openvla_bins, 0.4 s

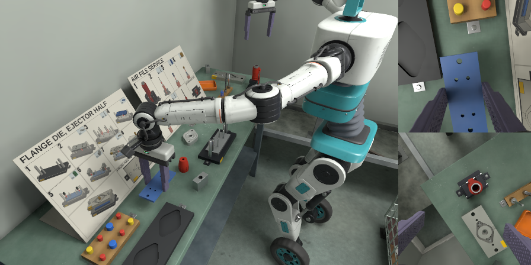R 309 -511 1409, 1 80 59, -91 25 -32, 128. L -136 164 861, 1 80 59, -90 -25 35, 56. Base. Camera 706, -1 -80 -59

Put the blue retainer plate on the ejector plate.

128 128 128 128 128 128 255 164 78 146 128 128 128 91 128 128 128
